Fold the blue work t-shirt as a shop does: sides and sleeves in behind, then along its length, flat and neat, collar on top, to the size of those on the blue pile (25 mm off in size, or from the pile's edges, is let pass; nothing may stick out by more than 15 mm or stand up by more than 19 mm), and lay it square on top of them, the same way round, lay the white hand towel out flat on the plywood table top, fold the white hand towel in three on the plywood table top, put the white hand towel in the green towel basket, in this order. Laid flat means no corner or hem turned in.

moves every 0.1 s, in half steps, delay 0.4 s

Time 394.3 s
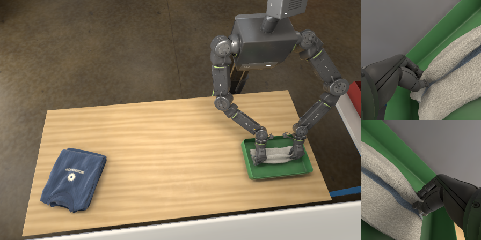C564 R632820334502599486509486401007t513522605i518542605m502541606r490537602l476572592e570758405 L684820339501599486491514599005t515476605i518456606m503459607r490463602l477460591e715728410

R498458490472500497500 L499458488472500497500
R499462484471500496500 L499462484470500497500
R501466480471500496500 L500464479470500497500
R502478479474500498500 L501478478472500497500
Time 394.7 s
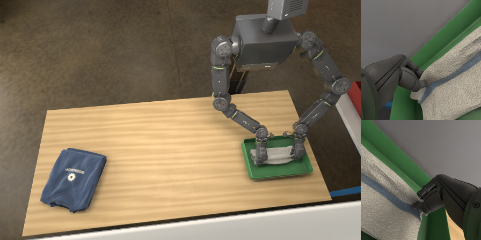C564 R632814332502597474509474404007t513522605i518542606m502542607r490538602l476572592e567759407 L684814337502597474491526596005t515475605i518456606m503459607r489463602l477460591e718728413

R500492479476500499500 L501492478477500497500
R500504479479500498500 L500504479479500498500e480522494
R499508481481500497500 L500508482482500500500
R499506486488500498500 L499506488487500500500
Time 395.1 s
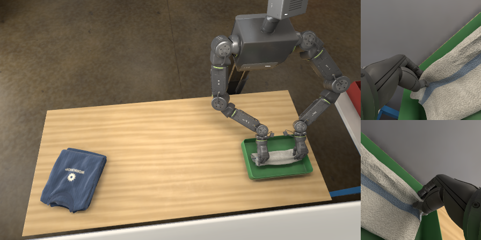C564 R632809329504592461509460409007t513523605i518543606m502542607r490538602l476572592e566759407 L684809334504592461491539591005t515475605i518456606m503459607r489462602l477460591e719729416

hold
L498500499
hold
R498498504
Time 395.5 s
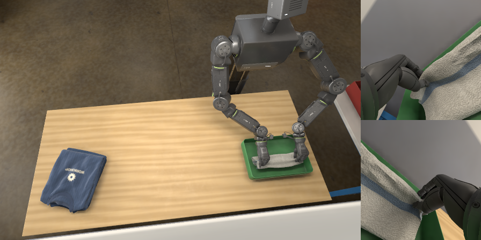C564 R633810325505587451508451413007t513523605i518543606m502542607r489538602l476572592e568758406 L685810330504587451492549587005t515475605i518456606m503459607r489462602l477460591e716733415

hold
hold
hold
R497508501 L497508501
R497518501 L497516501
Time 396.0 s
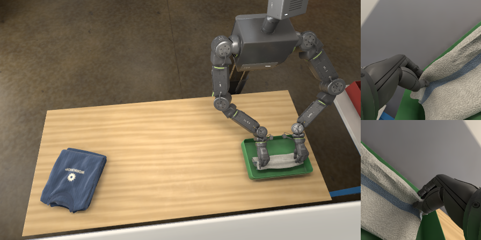C564 R633810324505587450508450414007t513523605i518543606m502542607r489538602l476572592e568758406 L685810329504587450492550586005t515475605i518456606m503459607r489462602l477460591e716733415

R497526501 L497524501
R499526502e516492491 L499526502
R498520508502500501500e507492490 L498522508501500498500
R496514516504500500500e498496492 L496516516504500500500
R494512520506500501500 L496510520507500499500
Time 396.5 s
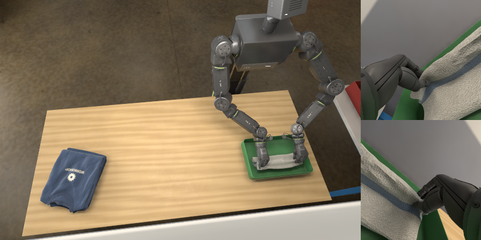C564 R633813324505587450508450414007t513523605i518543606m502542607r489538602l476572592e570758406 L685813329504587450492550586005t515475605i518456606m503459607r489462602l477460591e714735415

R494510524506500501500 L496508525507500499500
R494510524506500501500 L496508525507498499500
R496510525509500500500 L497510523508498502500
R495510522511500501500 L498508521508500502500
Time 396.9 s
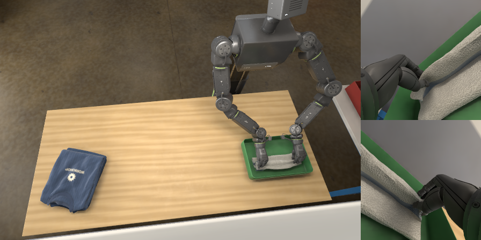C564 R633816326505588452508452413007t513523605i518543606m502542607r489538602l476572592e570757405 L684816331504588452492548587005t515475605i518456606m503459607r489462602l477460591e713736415

R496506520511500501500 L496506520511500501500
R497506519511500501500 L496506520511500501500
R497504519512500499500 L496506520513500500500
R496504520512500499500 L496506520512500502500
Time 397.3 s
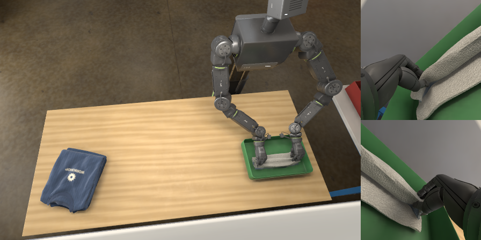C564 R632818330504590456509456411007t513523605i518543606m502542607r490538602l476572592e569759407 L684818335504590456491544589005t515475605i518456606m503459607r489462602l477460591e714736416

R496506520512500502500 L496504520512500502500
R496506520512500502500 L497504519512500502500
R496506520512500502500t505542478 L497504519512500502500
L499504515509500500500
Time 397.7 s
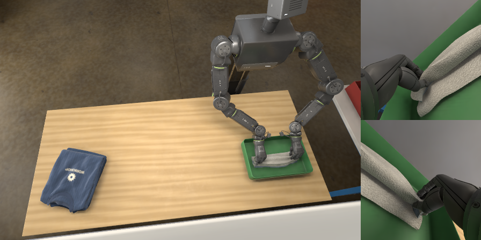C564 R632819333504593463509463408007t513523605i518543606m502542607r490538602l476572592e567759408 L684819338503593463491537592005t515475605i518456606m503459607r489463602l477460591e716735417

hold
hold
R497504505
hold
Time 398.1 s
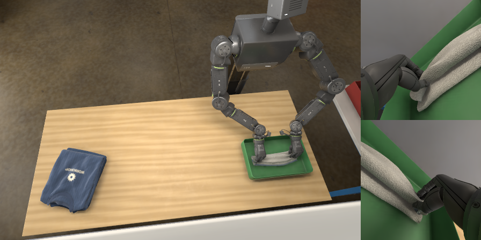C564 R632819336503595468509468406007t513523605i518543606m502542607r490538602l476572592e566760408 L683819341503595468491532594005t515475605i518456606m503459607r489463602l477460591e717733417

hold
R498500499 L500498500
R498496495 L501496494
R498496487 L501496489e494494486
R499498484 L501498485
R499500481 L500500482
R500502479 L500500479
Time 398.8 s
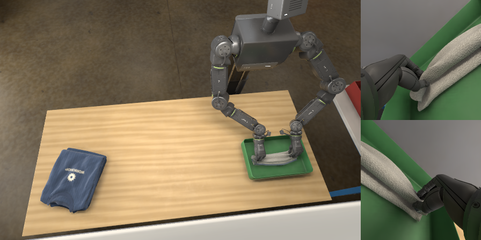C564 R632819336503595468510468406007t513523605i518543606m502542607r490537602l476572592e566760408 L683819341503595469491531595005t515475605i518456606m503459607r489463602l477460591e717733417

R500502479 L500502479
R500502479500502500500 L501502478
R500502479 L502504479
R501502480 L501504480
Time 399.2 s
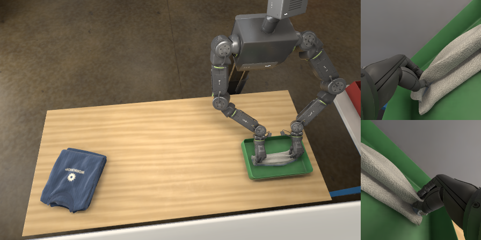C564 R632819333503595469509469406007t513523605i518543606m502542607r490537602l476572592e568759407 L684819338503595469491531595005t515475605i518456606m503459607r490463602l477460591e716732415

L502502488
R499500493 L501500494
hold
hold
